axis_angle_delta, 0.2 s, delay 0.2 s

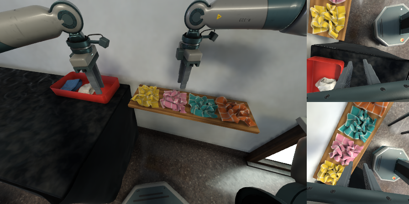R 550 -188 208, 0 0 -100, -100 0 0, 34. L 550 191 208, 0 0 -100, -100 0 0, 36. Base. Head -6 46. Camera 136 -8 524, 69 -7 -72, -10 -99 0

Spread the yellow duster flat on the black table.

right position: 0.4 1.7 -1.1; rotation: 1.00 -0.07 0.00 1.5
left position: 1.6 -1.6 -1.1; rotation: -0.23 0.03 -0.97 4.4
base: 0.0 0.0 0.0
head: 0.2 0.0
